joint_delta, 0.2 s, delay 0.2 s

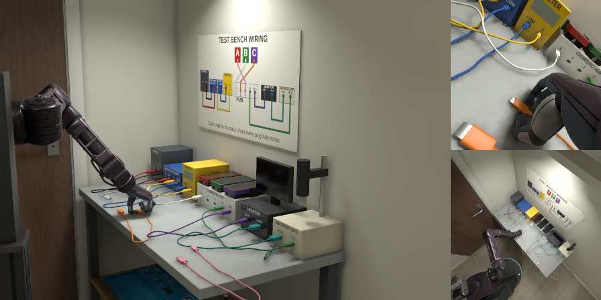R joints 98 -2 140 111 -11 -26 -90, 392 -423 -4, 9 2 -100, 21 -98 0, 12, tips 14 22 90, 15 57 91, 5 36 62, -8 34 55, -18 33 50. Torso joints 643. Base. Camera -1244 -286 523, 95 -24 -19, -25 -97 0

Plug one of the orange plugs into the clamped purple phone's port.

R495502501496500501500493t500504501i500493501m500500500r500500500l500500500 B500500500
